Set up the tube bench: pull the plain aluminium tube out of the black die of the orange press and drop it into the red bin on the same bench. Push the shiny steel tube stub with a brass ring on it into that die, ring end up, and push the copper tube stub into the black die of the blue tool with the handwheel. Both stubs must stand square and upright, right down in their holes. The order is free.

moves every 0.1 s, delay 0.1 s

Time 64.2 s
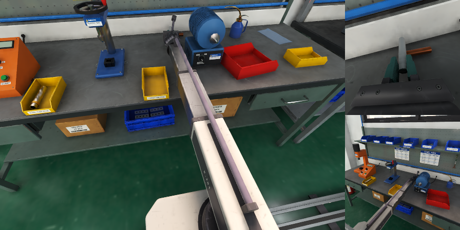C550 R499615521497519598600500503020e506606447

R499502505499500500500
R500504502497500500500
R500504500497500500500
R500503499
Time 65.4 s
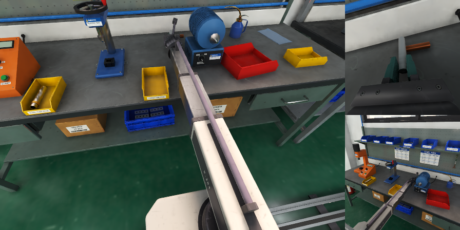C550 R501617509495523597600500505020e507606439

R503500472500499500500
R503499473
R503497478502499500500
R502495484503499500500
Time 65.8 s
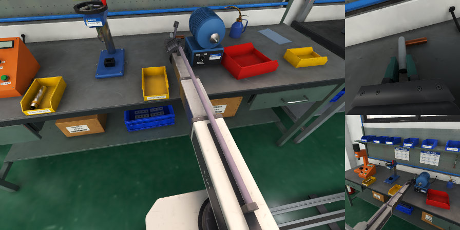C550 R502617497494522597600500506020e509606427

R501495491503499500500
R501496494
R500498498501500500500
R500499499
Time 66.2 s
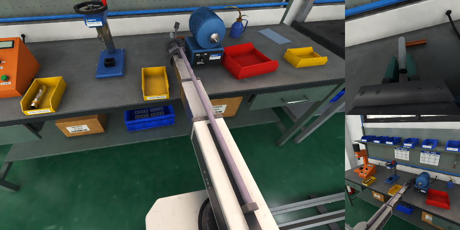C550 R502615494493519598600500507020e510606421

hold
hold
hold
hold
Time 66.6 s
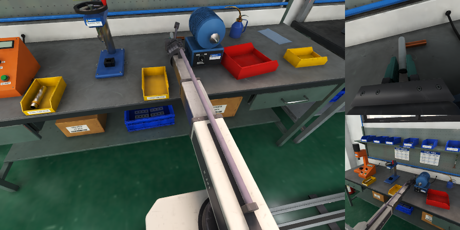C550 R502615494493519598600500507020e510606421

hold
R499500509
R498500519500501500500
R497501531
R496501537499502500500
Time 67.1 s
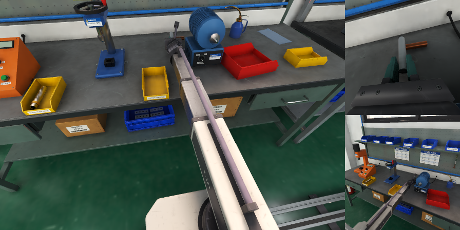C550 R502615497494519598600500506020e510606425

R496501536
R497501529
R498500520500501500500
R499500513
